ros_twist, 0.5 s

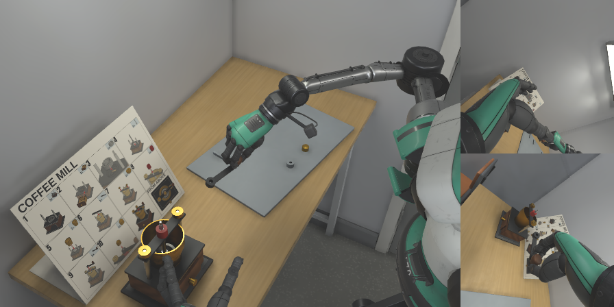R 442 -361 230, 30 -10 -95, 76 63 18, 13, tips 16 31 124, 25 60 126, 6 60 125, -10 43 56, -22 42 51. L 499 56 396, -4 -98 17, -99 6 12, 96, tips 15 12 123, 21 -106 124, 4 -106 125, -13 -107 122, -28 -104 102. Base. Camera 448 534 1096, 1 -73 -69, -100 -1 0

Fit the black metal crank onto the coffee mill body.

right_twist: {linear: {x: 0.162, y: 0.142, z: 0.082}, angular: {x: 0.10, y: 0.14, z: 0.27}}
right_gripper: {position: 0.000}
right_thumb: {thumb_x: 0.000, thumb_y: 0.000, thumb_z: 0.000}
right_index: {index_x: 0.000, index_y: 0.000, index_z: 0.000}
right_middle: {middle_x: 0.000, middle_y: 0.000, middle_z: 0.000}
right_ring: {ring_x: 0.000, ring_y: 0.000, ring_z: 0.000}
right_little: {little_x: 0.000, little_y: 0.000, little_z: 0.000}
left_twist: {linear: {x: 0.000, y: 0.000, z: 0.000}, angular: {x: 0.00, y: 0.00, z: 0.00}}
left_gripper: {position: 0.096}
left_thumb: {thumb_x: 0.000, thumb_y: 0.000, thumb_z: 0.000}
left_index: {index_x: 0.000, index_y: 0.000, index_z: 0.000}
left_middle: {middle_x: 0.000, middle_y: 0.000, middle_z: 0.000}
left_ring: {ring_x: 0.000, ring_y: 0.000, ring_z: 0.000}
left_little: {little_x: 0.000, little_y: 0.000, little_z: 0.000}
cmd_vel: {linear: {x: 0.000, y: 0.000}, angular: {z: 0.000}}
